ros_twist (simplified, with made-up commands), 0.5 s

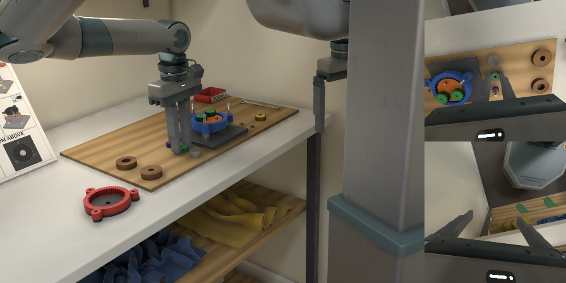R 415 -317 31, 0 0 -100, 0 100 0, 128. L 528 74 26, 0 0 -100, -38 93 0, 25. Base. Camera -481 466 486, 83 -39 -39, -45 -89 -7

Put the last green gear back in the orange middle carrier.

right_twist: {linear: {x: 0.000, y: 0.000, z: 0.000}, angular: {x: 0.00, y: 0.00, z: 0.00}}
right_gripper: {position: 0.128}
left_twist: {linear: {x: 0.000, y: 0.000, z: 0.104}, angular: {x: 0.00, y: 0.00, z: 0.00}}
left_gripper: {position: 0.019}
cmd_vel: {linear: {x: 0.000, y: 0.000}, angular: {z: 0.000}}
